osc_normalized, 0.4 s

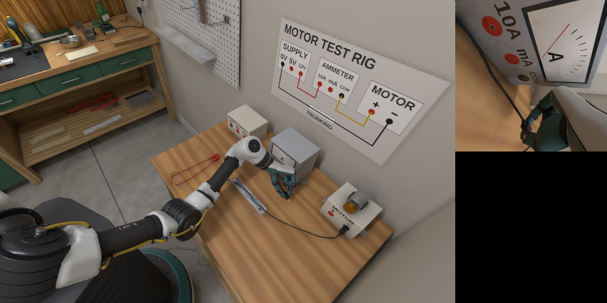R 535 -526 54, -49 -46 -74, 69 -72 -1, 3, tips 15 33 124, 16 57 125, 7 44 65, -10 41 59, -21 40 53. Base. Camera 88 -530 767, 57 30 -76, 43 -90 -3

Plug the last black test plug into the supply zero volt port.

[0.019, 0.065, 0.034, -0.006, -0.002, 0.213, 1.00, -0.005, 0.016, -0.006, 0.000, -0.013, -0.004, 0.001, 0.007, -0.011, -0.006, 0.005, -0.007, -0.002, 0.006, -0.007, 0.000, 0.000, 0.000]
